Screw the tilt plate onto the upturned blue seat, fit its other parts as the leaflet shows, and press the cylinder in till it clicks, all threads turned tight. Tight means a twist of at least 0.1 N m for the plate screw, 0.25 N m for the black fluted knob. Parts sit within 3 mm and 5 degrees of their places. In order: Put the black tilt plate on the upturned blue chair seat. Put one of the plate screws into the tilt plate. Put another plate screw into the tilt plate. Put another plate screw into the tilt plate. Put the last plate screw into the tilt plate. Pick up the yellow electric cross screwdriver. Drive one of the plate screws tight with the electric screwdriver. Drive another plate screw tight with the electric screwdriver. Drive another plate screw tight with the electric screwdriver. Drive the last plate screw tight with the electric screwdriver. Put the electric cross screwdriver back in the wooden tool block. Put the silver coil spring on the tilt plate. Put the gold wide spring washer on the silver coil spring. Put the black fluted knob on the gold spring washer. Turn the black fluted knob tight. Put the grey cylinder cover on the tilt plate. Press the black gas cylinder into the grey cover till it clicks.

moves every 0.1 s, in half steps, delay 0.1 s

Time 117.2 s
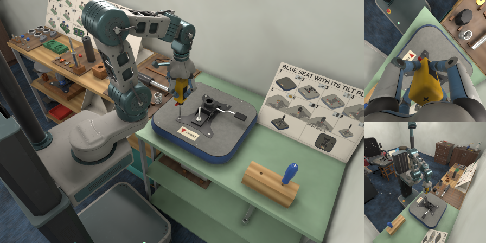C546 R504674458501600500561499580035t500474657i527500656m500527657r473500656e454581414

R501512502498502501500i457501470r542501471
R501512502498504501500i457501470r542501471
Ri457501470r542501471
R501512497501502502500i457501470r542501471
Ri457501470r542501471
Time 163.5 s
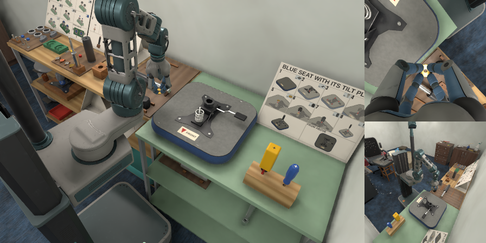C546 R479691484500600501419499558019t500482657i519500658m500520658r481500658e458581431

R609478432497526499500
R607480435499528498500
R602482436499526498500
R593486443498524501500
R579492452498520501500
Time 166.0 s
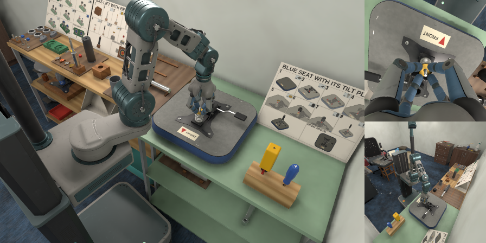C546 R525694455500600500448500585026t500477657i522500657m500522657r478500657e479583424

Ri501500500m500502500r499500500
hold
hold
R500468500500498500500
R495438504500496500500t500494500i506500500m500506500r494500500
R468426519500486500500t500482500i518500500m500517500r482500500
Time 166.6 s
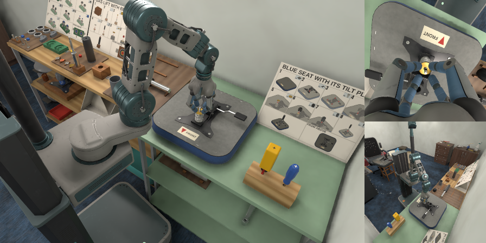C546 R525690455500600500447500585030t500476658i524500657m500525658r476500657e478582423

R438436536501476502500
R410462554501470502500m500512500
R392494562498466501500
R387518567498466501500
R389528567500466500500
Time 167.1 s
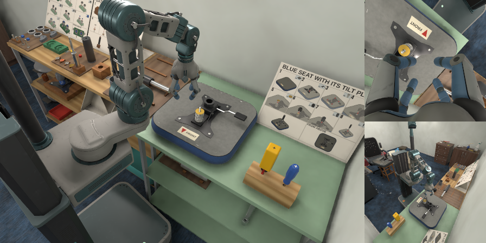C546 R505680467501600500429501570064t500458658i541500657m500541658r459500657e463580419

R390536564501468502500
R392540562501468502500
R396544562501468502500
R403546558500468500500
R413544551500472500500
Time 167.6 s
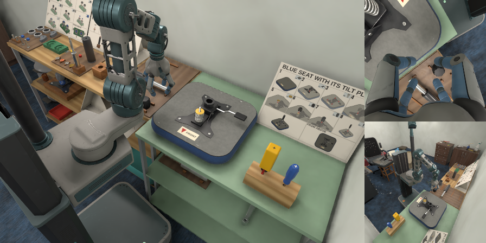C546 R479689482500600500413500549065t500458658i542500657m500542658r458500657e457581429

R425540543503476501500
R439536534503480501500
R453532525501484502500
R474520517
hold
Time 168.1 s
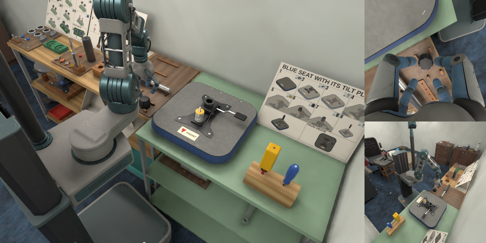C546 R460700493500600499404500528065t500458658i542500657m500542658r458500657e453582444

R502498499502500499500
hold
hold
R502528499
R501556497
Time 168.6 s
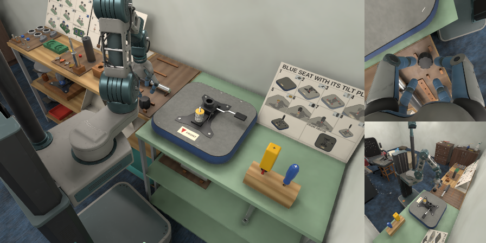C546 R460701494500600500404500528065t500458658i542500657m500542658r458500657e453582445

R502568499
R500564500
R500554500
R500542500
R500522500
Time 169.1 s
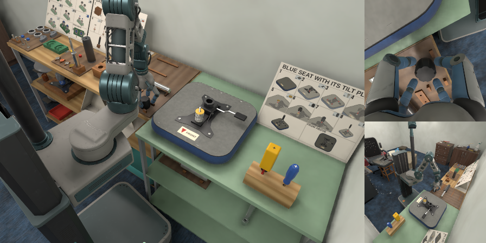C546 R460717493500600500404500528065t500458658i542500657m500542658r458500657e455588459

hold
R499500498
Rt500505500i495500500m500494500r505500500
hold
Rt500505500
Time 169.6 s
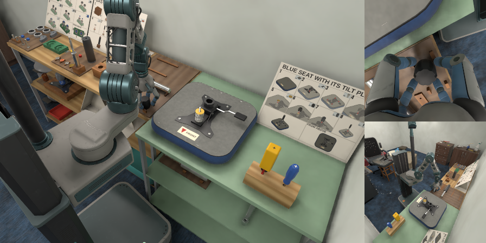C546 R460719493500600500404500528060t500460658i540500657m500539658r460500657e455589462

Rt500505500i496500500m500494500r505500500
Rt500505500i496500500m500494500r505500500
Rt500501500i496500500m500499500
Rt500503499i497500499m500495498r504500499
Rt500509497i488500496m500486495r512500496
Rt500515494i480500492m500477491r521500492
Rt500516494i477500491m500475490r524500490
Ri478500491
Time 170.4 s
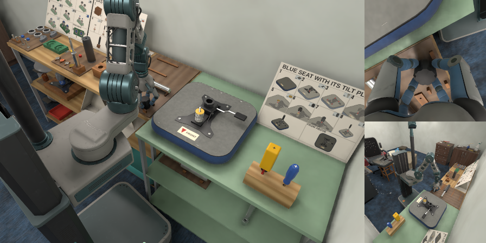C546 R460719493500600500404500528050t500466657i534500657m500534658r465500657e455589462

hold
hold
R502474499500498500500
R508448498
R527432485500496500500
R548428472500494500500
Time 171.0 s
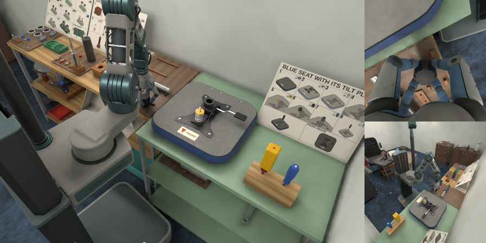C546 R460714493500600500404500528049t500466657i534500657m500534658r466500657e455586457

R569430459498494501500
R582434449498492501500
R594440445498492501500
R598446444500492500500
R597452442500492500500
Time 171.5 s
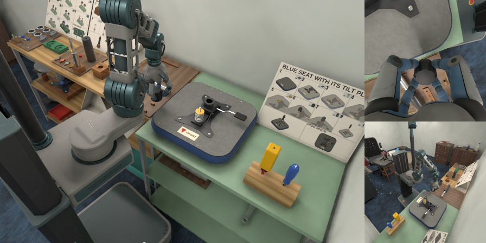C546 R479696482500600500402500521049t500466657i534500657m500534658r466500657e460581433

R599456441498492501500e518498450
R599460441498492501500
R598464444500492500500
R592468446500492500500
R583474451500494500500
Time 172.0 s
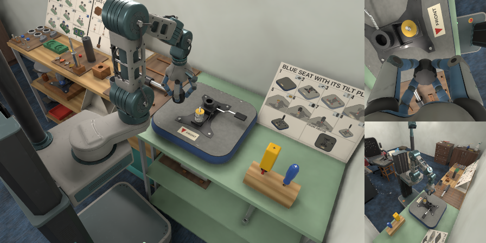C546 R502685469500600500401500514049t500466657i534500657m500534658r466500657e466581419

R571482459497496499500
R563490466499496498500
R550498472499496498500
R537504478
R520504490500498500500
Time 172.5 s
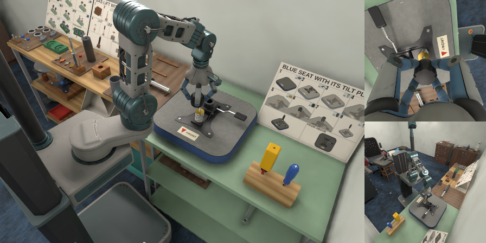C546 R523680456500600500400500508049t500466657i534500657m500534658r466500657e474581416

hold
R500500500
hold
hold
R500508500
R499518498
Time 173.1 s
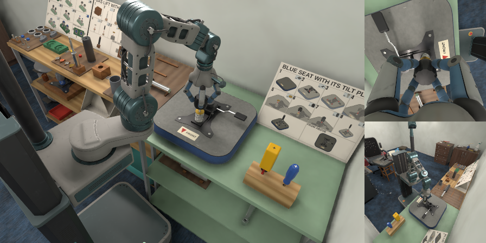C546 R525681455500600500400500508049t500466657i534500657m500534658r466500657e476581416

R499528498
R499534498
R500530500
R500522500
R500512500
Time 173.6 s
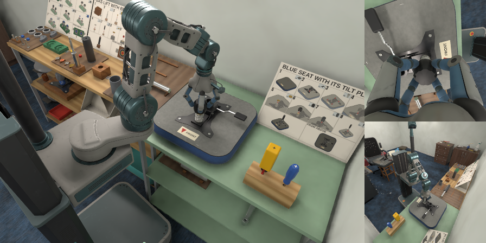C546 R525688455500600500400500508049t500466657i534500657m500534658r466500657e479582418

hold
R500500500
hold
hold
R500500500499514498500
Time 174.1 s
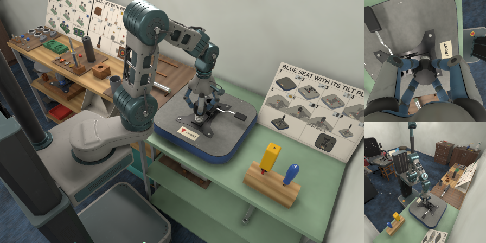C546 R525690455500600500400500508049t500466657i534500657m500534658r466500657e479582418

R500500500499536498500
R500502500500562500500
R500504500500588500500
R500504500500604500500
R501504502500608500500
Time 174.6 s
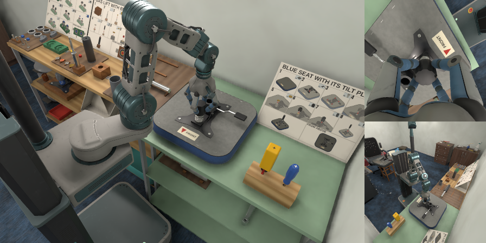C546 R525690455500600500417500556049t500466657i534500657m500534658r466500657e478582420

R501502502498610501500
R500502500498610501500
R500502500500610500500
R500502500500610500500
R500504500500610500500
